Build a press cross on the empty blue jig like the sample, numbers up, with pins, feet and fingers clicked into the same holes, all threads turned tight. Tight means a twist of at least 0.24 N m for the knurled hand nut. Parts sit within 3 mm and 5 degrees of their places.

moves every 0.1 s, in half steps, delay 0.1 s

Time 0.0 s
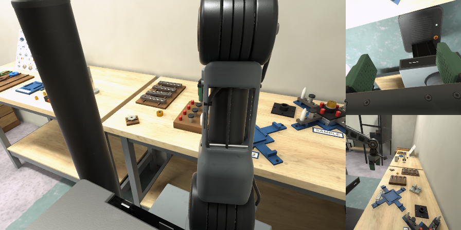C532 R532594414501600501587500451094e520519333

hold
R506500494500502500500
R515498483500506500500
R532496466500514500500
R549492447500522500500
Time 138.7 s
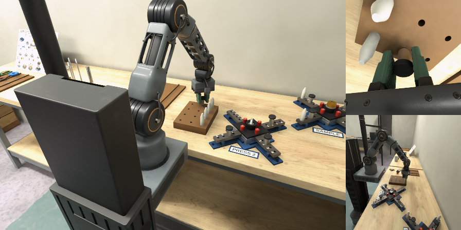C532 R530637493500600500403500476027e494531439

R531416476
R563444452
R586480435
R594510427
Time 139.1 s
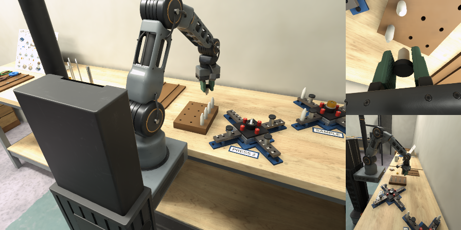C532 R534621489500600500403500475027e492526430

R594526427
R592532429498500500500
R580538441
R561544454
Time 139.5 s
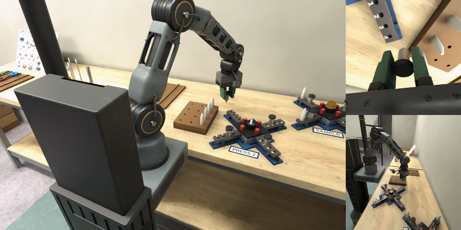C532 R557624471499600499403499476027e500528427

R538540472
R517532487
R504524496
R500516500
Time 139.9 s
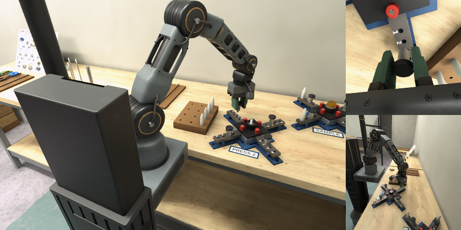C532 R566632464499600499403499476027e508532427

R500512500
R500508500
R500504500
hold
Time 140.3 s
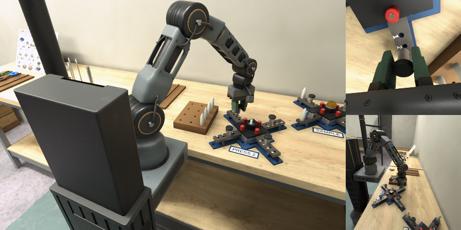C532 R566635464500600499403499476027e509533428

hold
R498506502
R496512502500502498500
R496514502
R498512500
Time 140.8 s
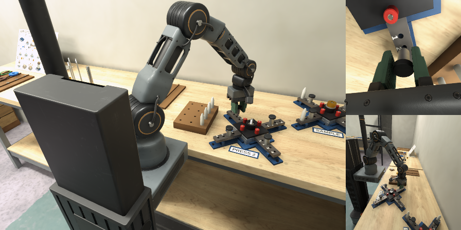C532 R565636465500600499403500476027e509533429

R500512500
R500510500
hold
hold
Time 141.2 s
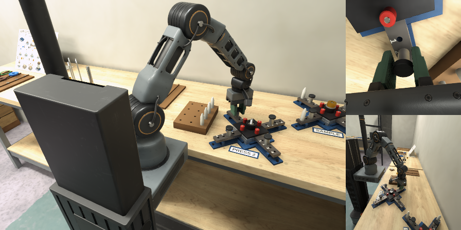C532 R565639465501600499403500476027e510534429

hold
R500506500
R500512500
R500516500
R500522500
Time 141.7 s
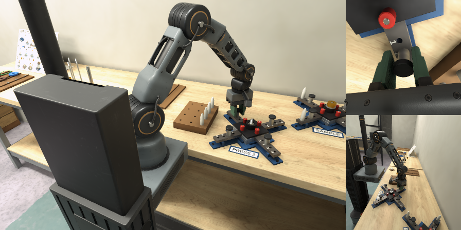C532 R565640465501600499403500476027e511534430

R500528500
R500532500
hold
hold
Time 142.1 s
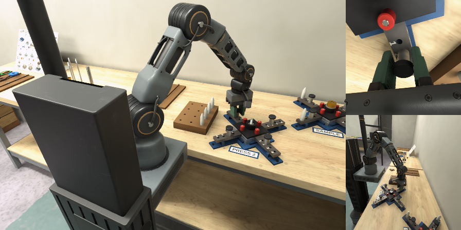C532 R565641465501600500403501477027e511535430

R500528500
hold
hold
hold
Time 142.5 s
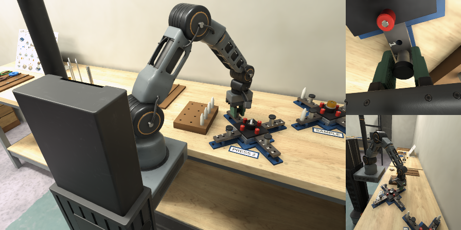C532 R565641465501600500403501477026e511535430

R500514500
R500504500498500502510
R500502500498500502509
R500500500
hold
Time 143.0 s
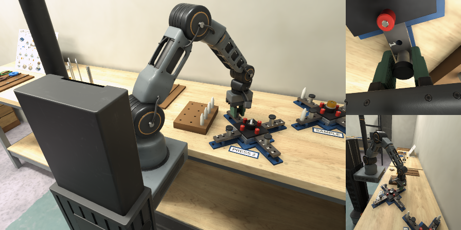C532 R565641465501600499403501477026e511535430

hold
hold
hold
R500492500
R500478500
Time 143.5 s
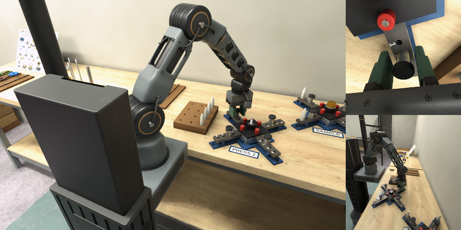C532 R565641465500600499403500477035e511535430

R500458500
R494446500500500500491
R458446500
R418454499
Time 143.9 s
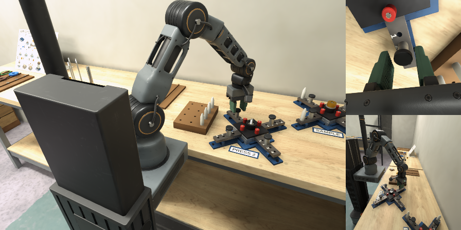C532 R565633465500600499403500477035e507532428

R392470500
R388486499502500502500
R398496498
R414502497
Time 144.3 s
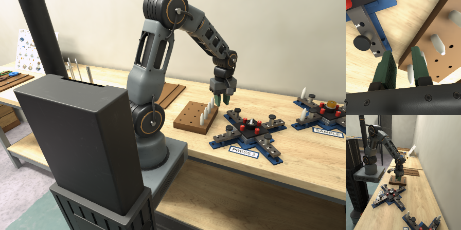C532 R544626465501600499403501476026e492524422

R442508499
R468512500
R488510501
hold
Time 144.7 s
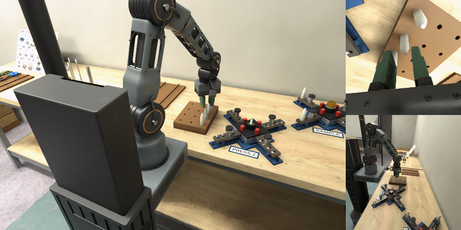C532 R531627464500600500403500476026e486521418

hold
R500500500
R500502500
R500514500
R502528500
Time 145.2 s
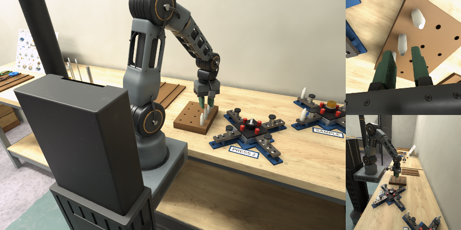C532 R530628465500600500403500477026e486521419

R504544500500498500500
R502552500
R500544500
R500530500500500500482
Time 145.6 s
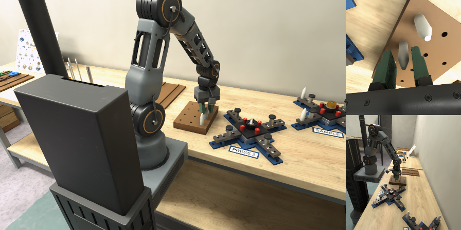C532 R531636465500600500403500476026e490524423

R500516500
R500506500
hold
hold
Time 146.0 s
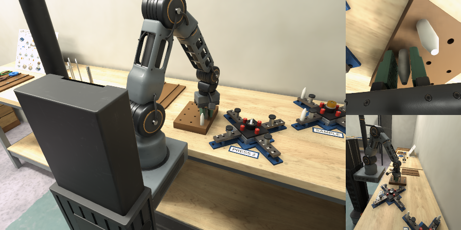C532 R531641465500600500403500476018e493525426

hold
hold
R500500500500500500494
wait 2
R500492500
R500484500
R500474500
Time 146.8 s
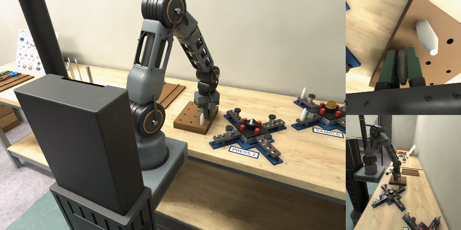C532 R531640465500600500403500476015e492525426

R504462494
R530450470
R558446439
R579458419
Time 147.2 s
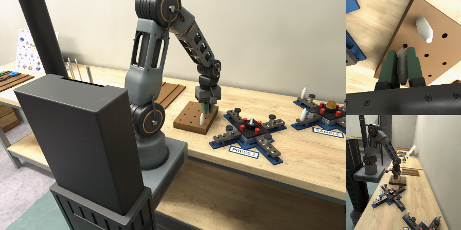C532 R532634463500600500403500476015e489522420

R588476409
R592488403
R592494401
R594496403
